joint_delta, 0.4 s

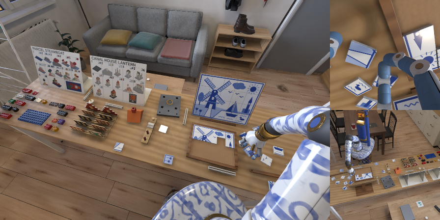R joints -11 40 -3 107 9 30 -67, 512 86 62, 3 6 -100, 37 93 6, 40, tips 0 -71 147, 6 2 146, -6 2 146. Torso joints 533. Base. Head 45 54. Camera -8 203 788, 42 42 -81, 71 -71 0

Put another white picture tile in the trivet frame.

R645542542432380542229485t500500500i496499498m505499498 B500500500
